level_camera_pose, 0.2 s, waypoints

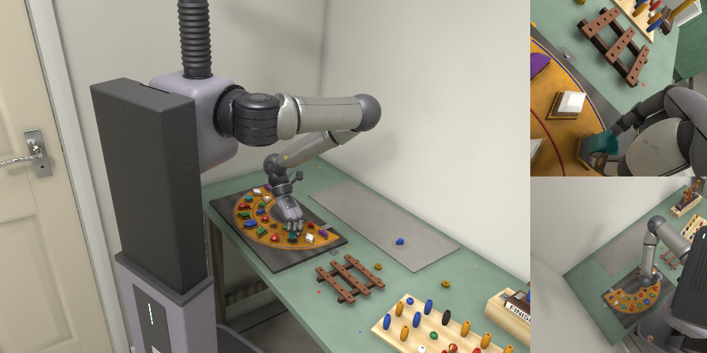R 90 715 954, 0 100 2, 45 2 -89, 11, tips 13 22 104, 13 55 105, 6 37 52, -8 35 47. Base. Camera 1527, 1 49 87, 100 -1 0
R523679488500600502545502411011t500500500i500500500m500500500r500500500 B500500500

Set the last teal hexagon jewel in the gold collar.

R523680488500600502546502411000t501513497i502488497
